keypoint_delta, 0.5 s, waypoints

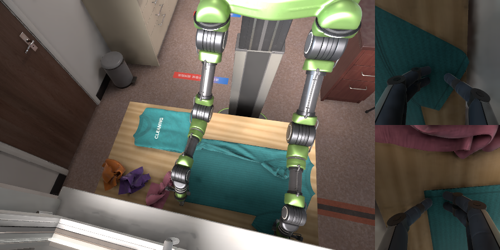R -157 1215 173, 0 100 0, 18 0 98, 20, tips 0 -19 146, 12 19 147, -12 18 147. L 295 1216 -6, 0 100 0, -41 0 -91, 25, tips 0 22 145, 12 -20 147, -12 -21 147. Base. Camera 2022, -10 89 44, 99 11 0

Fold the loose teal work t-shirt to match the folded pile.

R500513500501499505499499496t500500500i500500500m500499499 L500512500502501503499501495t500500500i500500500m500500500
